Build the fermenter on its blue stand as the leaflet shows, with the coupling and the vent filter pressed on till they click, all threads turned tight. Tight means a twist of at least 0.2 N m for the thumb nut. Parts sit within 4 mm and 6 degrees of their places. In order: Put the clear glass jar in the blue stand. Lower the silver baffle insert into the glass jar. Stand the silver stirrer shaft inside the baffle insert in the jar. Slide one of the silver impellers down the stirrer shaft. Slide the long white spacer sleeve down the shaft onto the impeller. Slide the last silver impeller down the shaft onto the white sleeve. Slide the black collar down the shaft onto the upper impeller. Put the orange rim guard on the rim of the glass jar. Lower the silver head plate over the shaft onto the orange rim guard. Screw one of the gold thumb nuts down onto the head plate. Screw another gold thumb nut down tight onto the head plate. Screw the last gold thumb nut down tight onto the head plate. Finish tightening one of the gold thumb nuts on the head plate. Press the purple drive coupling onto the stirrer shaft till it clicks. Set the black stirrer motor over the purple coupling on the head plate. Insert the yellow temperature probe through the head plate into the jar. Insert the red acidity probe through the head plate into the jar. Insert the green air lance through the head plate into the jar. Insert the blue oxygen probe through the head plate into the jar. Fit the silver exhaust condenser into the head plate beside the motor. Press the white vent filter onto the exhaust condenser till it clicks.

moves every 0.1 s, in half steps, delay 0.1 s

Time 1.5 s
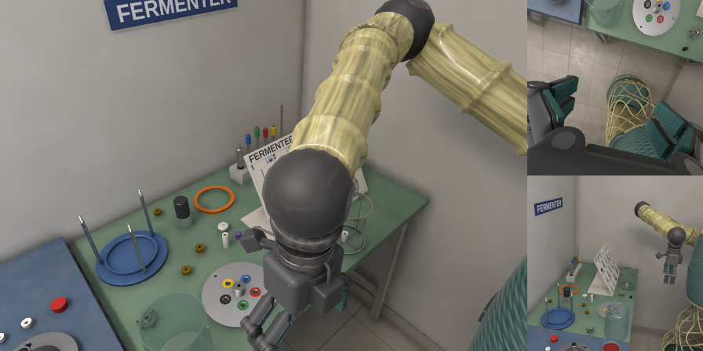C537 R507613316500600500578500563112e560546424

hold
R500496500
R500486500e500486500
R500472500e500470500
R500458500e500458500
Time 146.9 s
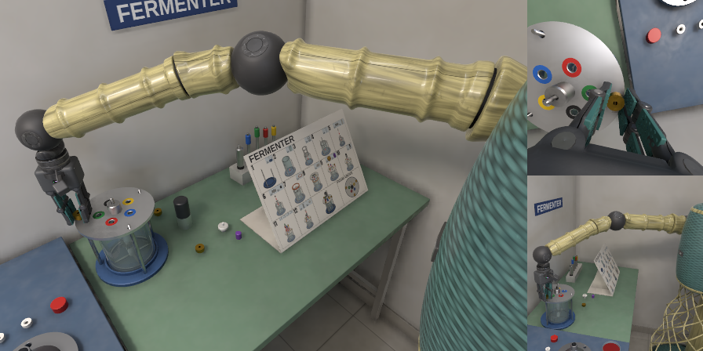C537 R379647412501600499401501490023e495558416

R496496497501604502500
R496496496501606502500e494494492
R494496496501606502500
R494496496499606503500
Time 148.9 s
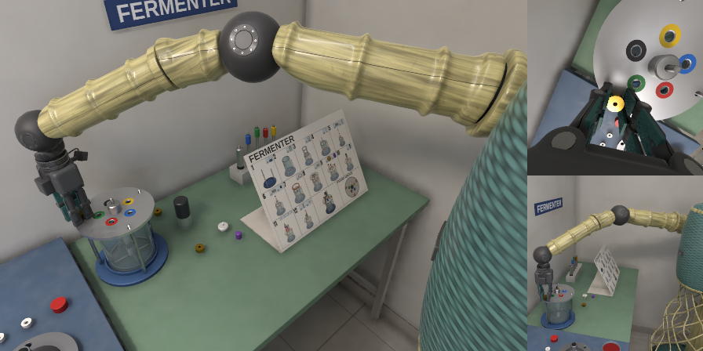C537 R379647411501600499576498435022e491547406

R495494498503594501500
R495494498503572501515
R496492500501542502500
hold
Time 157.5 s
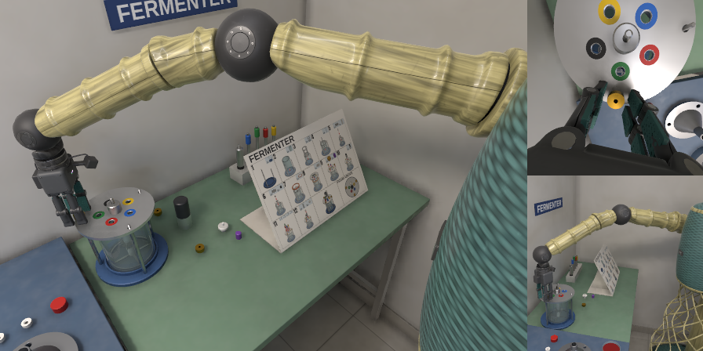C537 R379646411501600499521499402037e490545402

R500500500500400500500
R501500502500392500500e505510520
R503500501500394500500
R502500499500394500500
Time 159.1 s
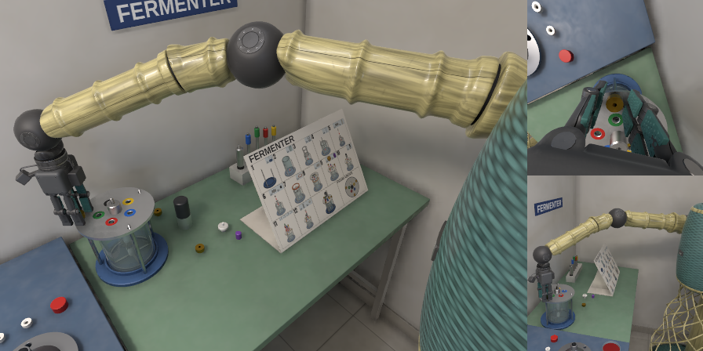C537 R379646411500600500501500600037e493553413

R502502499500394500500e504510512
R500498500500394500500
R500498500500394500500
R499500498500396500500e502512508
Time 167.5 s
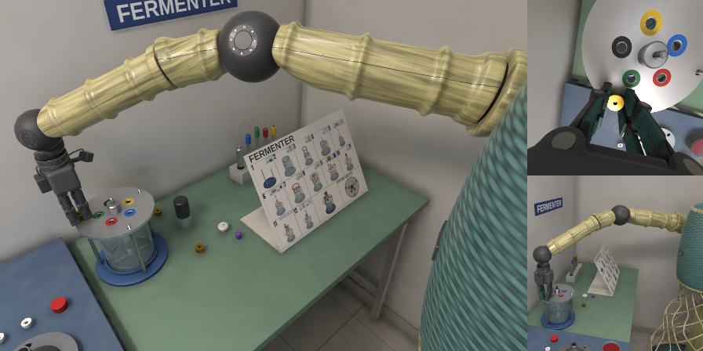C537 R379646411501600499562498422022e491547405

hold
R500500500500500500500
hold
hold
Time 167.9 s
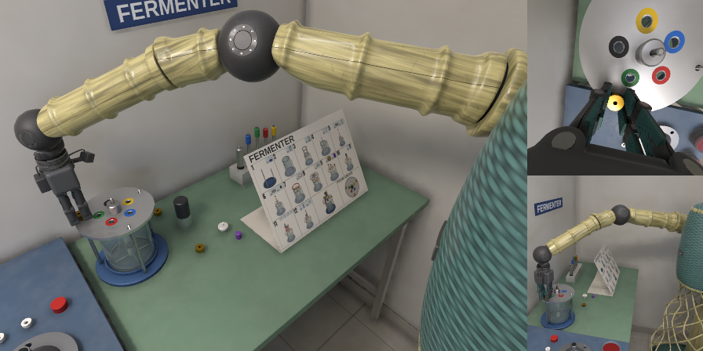C537 R379646411501600499560498420022e491546404

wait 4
R500500500
R500500500500500500513
hold
hold
hold
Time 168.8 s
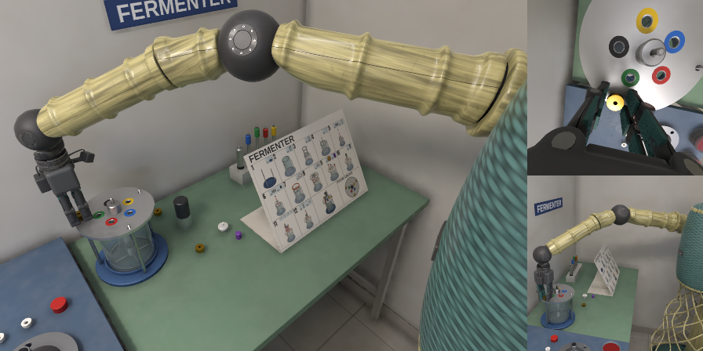C537 R379646411501600499560499420036e491546405

hold
R500484500
R499462498501498502500
R507440501501490502500
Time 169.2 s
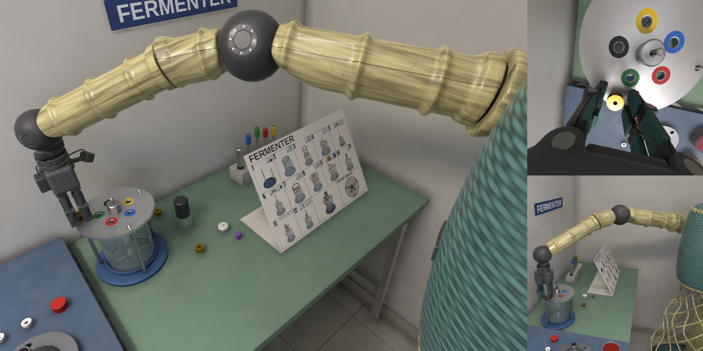C537 R379646411502600499560498420035e491546405

R524426504500476500503
R545434509500456500500
R564456512500438500500e547416557
R577480515499426498500e554430567
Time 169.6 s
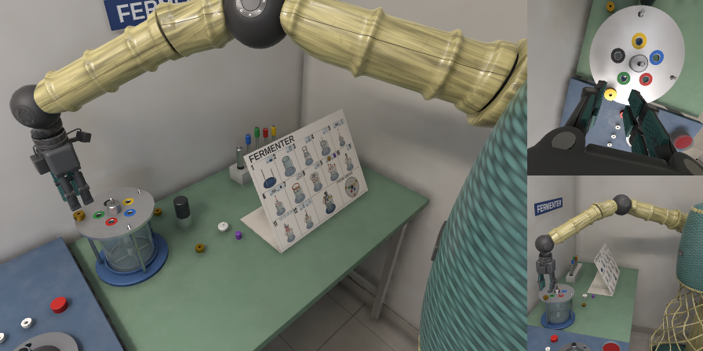C537 R384632412500600500574500433038e496530408

R580494516499422498500e555444569
R579500514499420498500e554456567
R579504514499420498504e554466567
R579506514499422498500e554474567
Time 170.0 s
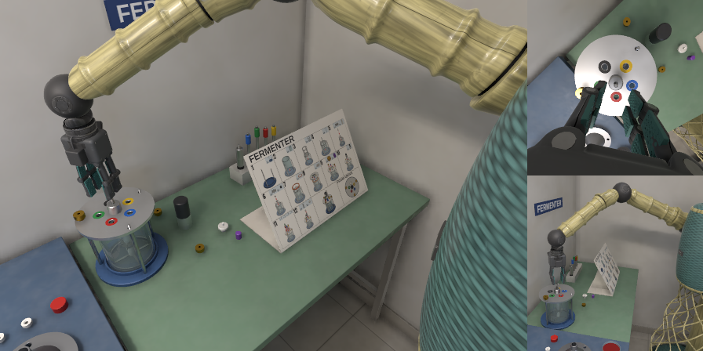C537 R399629415500600500597500476038e508517423

R580510516499420498500e556480566
R580516516499422498500e556490566
R580522516499422498503e553498565
R579526514499422498500e552504563
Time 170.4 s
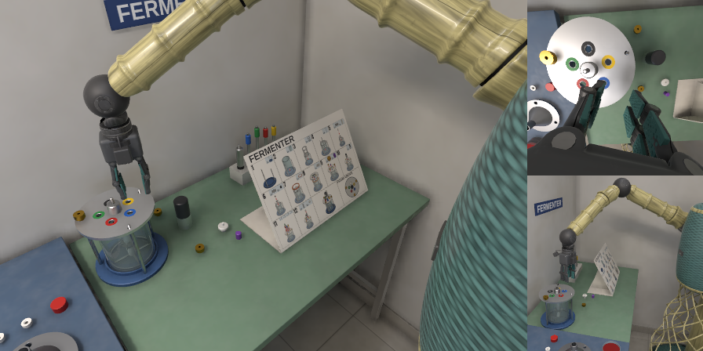C537 R418632419500600500591500541042e520512437

R579532514499422498500e550510560
R572546513499430498500e540522554
R557562512499442498500e525532541
R544588507499454498500e504548530
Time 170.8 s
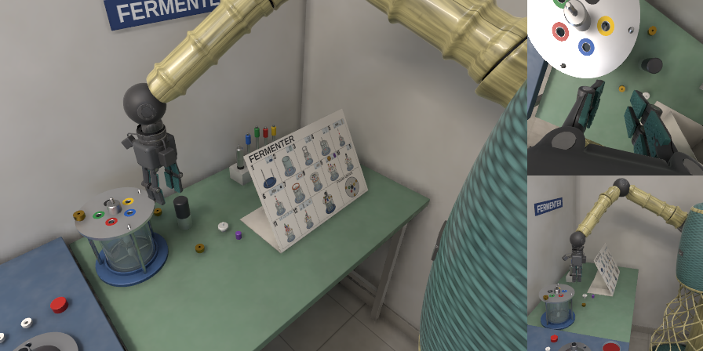C537 R435639422500600500555500584045e530514450

R534614505501464497503e488564521
R530626505502470499503e481574516
R528628506500472500500e479578511
R525614505500476500500e485570510
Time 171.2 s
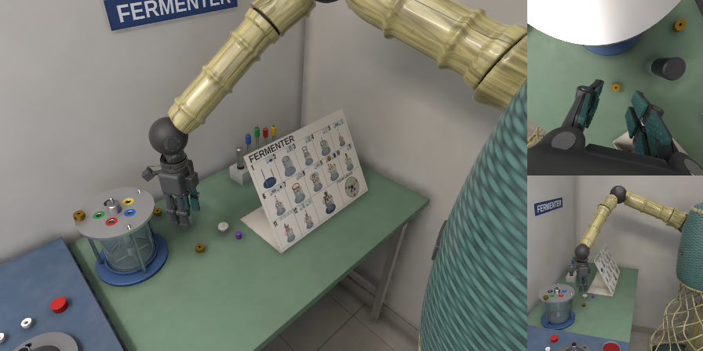C537 R443661423501600500528500596048e529526455

R521592503500480500500
R516564501500486500500
R509538500501492502500
R503518501
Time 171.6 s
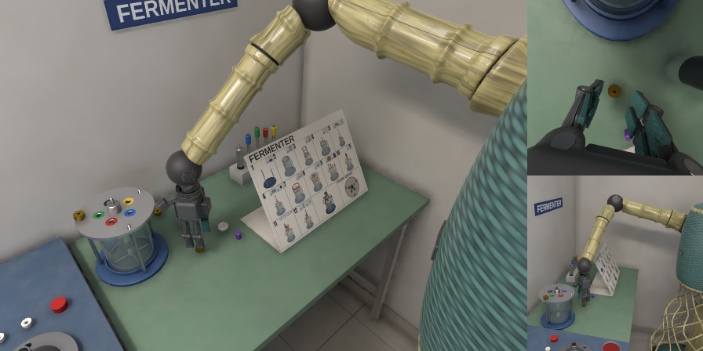C537 R447682424501600499512501599048e526539456

hold
R500500500500500500500
hold
R500498500500500500495
R499510498
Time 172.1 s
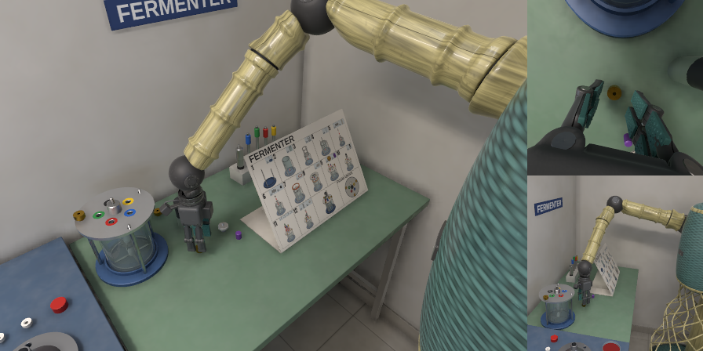C537 R448685424501600500511500599048e525541456

R496528497500500500490
R496538497e490534498
R498532496
R501520497
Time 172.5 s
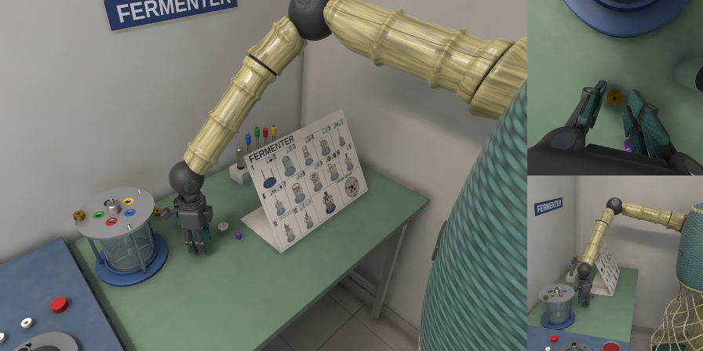C537 R447689424501600500511500599038e524545455

hold
hold
R500500500500500500462
hold
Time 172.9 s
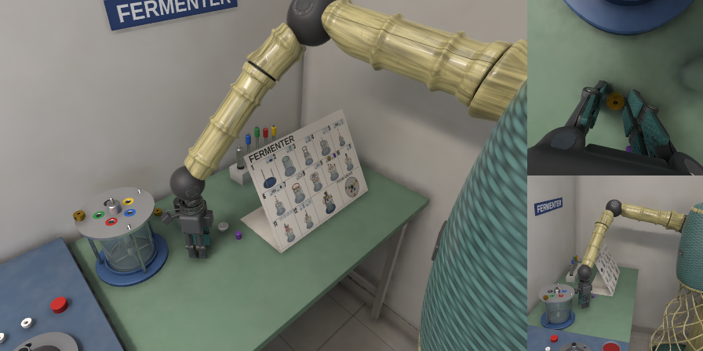C537 R447692424501600500511500599038e523546455

hold
hold
hold
hold
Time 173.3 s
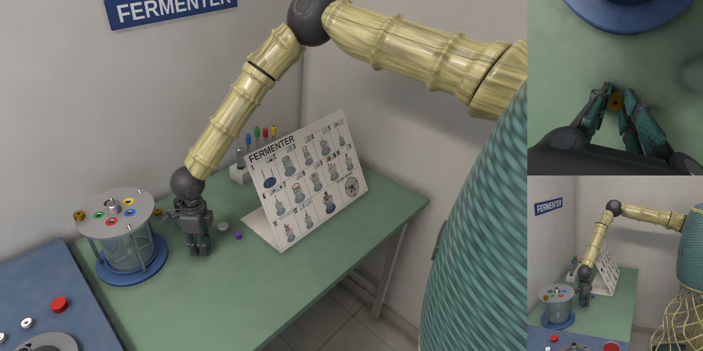C537 R447692424501600500511500599022e523547455

R498476501500494500500
R494450501500488500500
R487420505500472500500e521458512
R482402505500454500500e531456518
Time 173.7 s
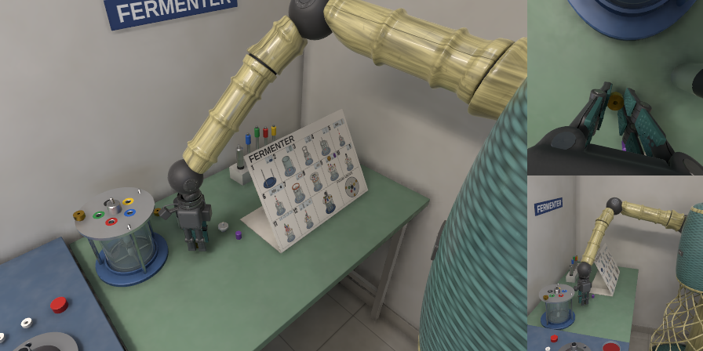C537 R446685424500600500504500600022e524543456

R475386508500438500500e534456519
R469374509502426499500e535454516
R468368512502420499500e534454514
R469376509499422498500e528464511
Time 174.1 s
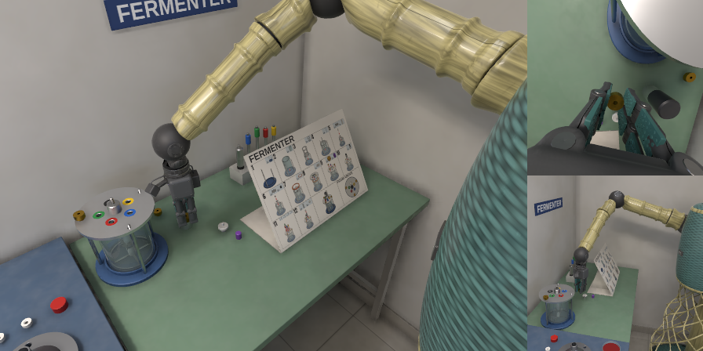C537 R441660426500600500456500590022e531533459

R467394510499422498500e520478508
R467422510500420500500e510494506
R468458512500420500500e500510504
R468482512500420500500e492522502
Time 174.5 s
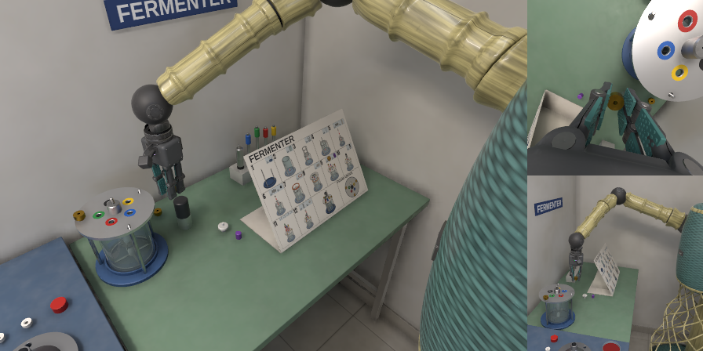C537 R435641428500600500417500556022e536528461

R465494511500420500500e487532500
R467498510500420500500e487534500
R468498512500420500500e486530498
R467496510501418502500e485528496
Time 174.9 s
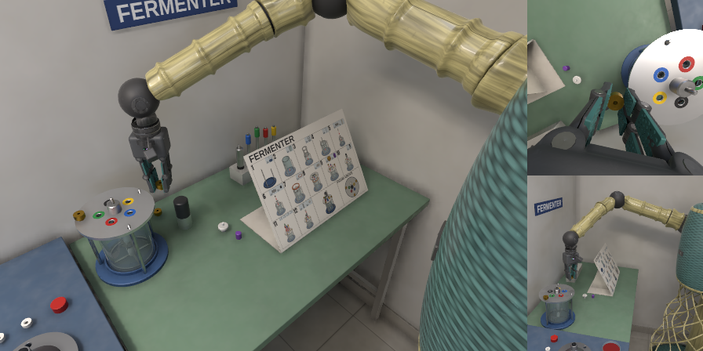C537 R427638431501600500400501493022e534534461

R467496510501420502500e487526496
R469496509500420500500e483526493
R468496512500420500500e483528493
R467496510500418500500e481524489
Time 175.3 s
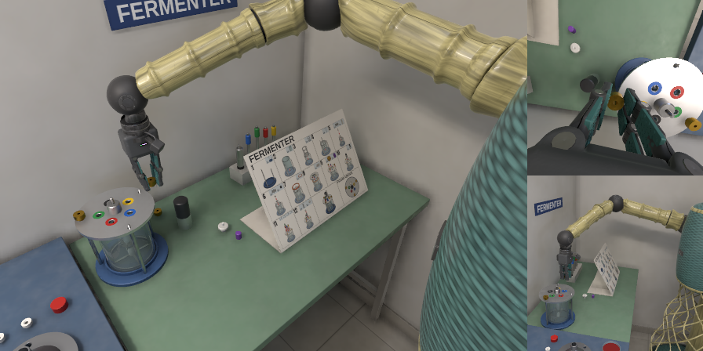C537 R419637433500600499422500437022e531540460

R469500509500418500500e481528489
R470500511500420500500e480524488
R471512510500426500500e480530488
R471518510501432502500e480530488
